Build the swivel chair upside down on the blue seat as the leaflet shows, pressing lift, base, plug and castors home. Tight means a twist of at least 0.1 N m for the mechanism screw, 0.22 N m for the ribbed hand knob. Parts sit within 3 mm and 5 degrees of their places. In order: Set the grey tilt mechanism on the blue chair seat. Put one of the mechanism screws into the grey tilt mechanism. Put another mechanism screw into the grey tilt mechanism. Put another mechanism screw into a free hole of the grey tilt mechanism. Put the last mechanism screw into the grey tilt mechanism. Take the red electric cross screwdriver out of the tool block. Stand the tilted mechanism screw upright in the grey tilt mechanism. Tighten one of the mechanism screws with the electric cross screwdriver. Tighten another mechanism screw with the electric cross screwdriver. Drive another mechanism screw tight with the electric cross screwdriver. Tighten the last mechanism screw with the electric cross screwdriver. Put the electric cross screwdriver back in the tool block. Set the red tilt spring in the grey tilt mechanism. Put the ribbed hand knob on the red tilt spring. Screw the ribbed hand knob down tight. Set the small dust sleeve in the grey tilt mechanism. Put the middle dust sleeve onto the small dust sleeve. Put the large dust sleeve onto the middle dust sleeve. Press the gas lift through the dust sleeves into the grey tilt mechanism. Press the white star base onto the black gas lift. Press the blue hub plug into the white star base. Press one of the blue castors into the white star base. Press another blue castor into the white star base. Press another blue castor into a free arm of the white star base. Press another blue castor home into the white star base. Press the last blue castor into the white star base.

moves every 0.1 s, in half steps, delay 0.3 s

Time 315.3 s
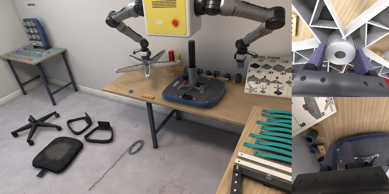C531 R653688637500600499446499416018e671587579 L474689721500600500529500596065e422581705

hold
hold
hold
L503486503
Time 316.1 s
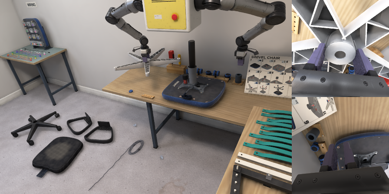C531 R653685637500600499446499416018e671584579 L475685721500600500529500596065e422577705

L574404478493508491500
L574406476490508492500
L577408475490510492500
L579410474493514491500
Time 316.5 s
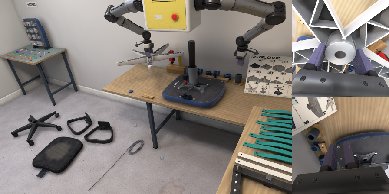C531 R653685637500600499446499416018e671584579 L487669716505600494534504594065e421573706

L582414473493516491500
L583416471492516493500e539508531
L583418471493518495500e552510538
L585420470494522493500e564518539
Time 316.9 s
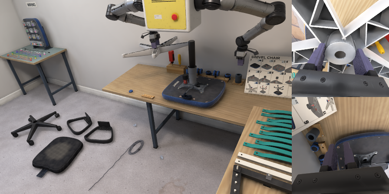C531 R653685637500600499446499416018e671584579 L504650710509599486542508590065e426573710

L586424468496526494500e576520541
L587426466498530495500e585516545
L586428463499534497500e600512546
L585430459501538498500e614508543
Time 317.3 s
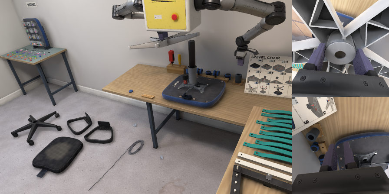C531 R653685637500600499446499416018e671584579 L523634703510597479556512582065e440577719

L584434452504544500500e626504540
L580440446506550500500e636496533
L571448440509554499500e636492522
L563458435511556500500e630490513
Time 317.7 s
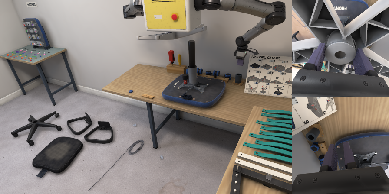C531 R653685637500600499446499416018e671584579 L544618692503598478580511560065e465579728

L552470428511556500500e627490501
L545478425512554498500e620492490
L536490422511552494500e610490484
L531500418512552492500e605472484
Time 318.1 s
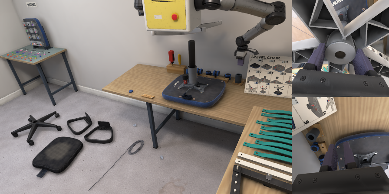C531 R653685637500600499446499416018e671584579 L557610677495599487598508520065e495578731

L525514428510544491500e588478479
L520522444506534490500e564498476
L511522468502516494500e529514486
L502512490e507512494
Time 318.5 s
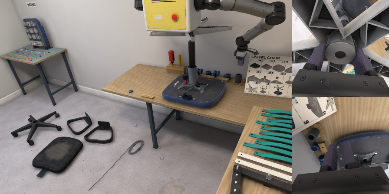C531 R653685637500600499446499416018e671584579 L565612660498600499598502481065e518575726

L500502504e495504502
L500496504500500500500e499494502
Le502494501
hold
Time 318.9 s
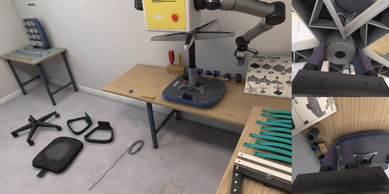C531 R653685637500600499446499416018e671584579 L566617656500600500597500474065e521578724

hold
L500494500497500501500
L502498501495502502500
L502500501
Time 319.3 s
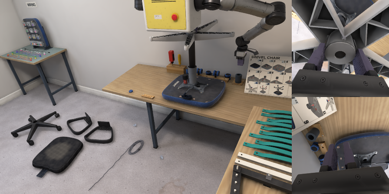C531 R653685637500600499446499416018e671584579 L566617656500600500596500473065e521577724

L499502502
L500504500500498500500
L500502500
L502502501
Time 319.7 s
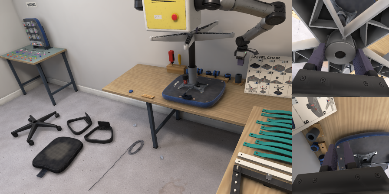C531 R653685637500600499446499416018e671584579 L566619656500600498596500472065e520579724

L501502503
L499502502
L500502500
L502504501
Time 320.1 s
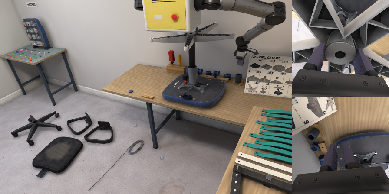C531 R653685637500600499446499416018e671584579 L566621656500600498596500473065e520580724

L502504501
L500502500
L500502500
L500502500
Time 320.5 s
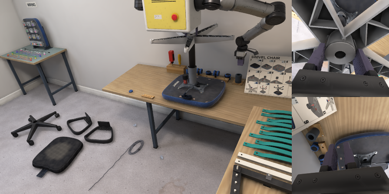C531 R653685637500600499446499416018e671584579 L566623656499600498596500473065e519582724

L499502502
L499502502
L502504501
L502504501
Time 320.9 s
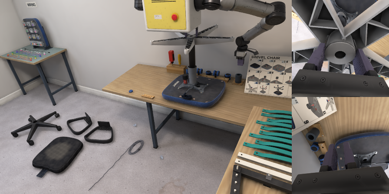C531 R653685637500600499446499416018e671584579 L566625656499600498596500473065e518583723

L500502500
L500502500
L502502501
L502502501
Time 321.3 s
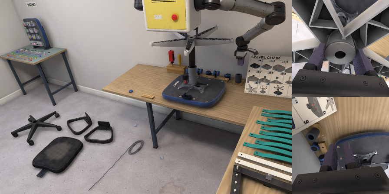C531 R653685637500600499446499416018e671584579 L566628656499600498596500473065e518585723

L500502500
L499504502
L500504500
L500502500
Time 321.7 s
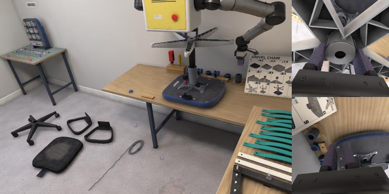C531 R653685637500600499446499416018e671584579 L566631656499600498596500473065e518586722

L502502501
L502502501
L500502500
L500492500
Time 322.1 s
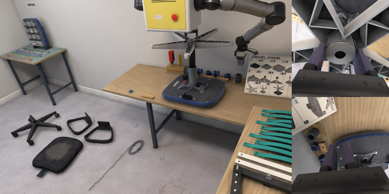C531 R653685637500600499446499416018e671584579 L566633656500600498596500473065e517587722

hold
hold
hold
hold
hold
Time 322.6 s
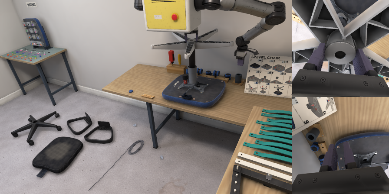C531 R653685637500600499446499416018e671584579 L566633656499600498596500473065e517587722

L500498500
L500502500
L500508500
L500512500
L500518500
L500522500
L500524500
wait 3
L500526500
L498528499
L498530499
hold
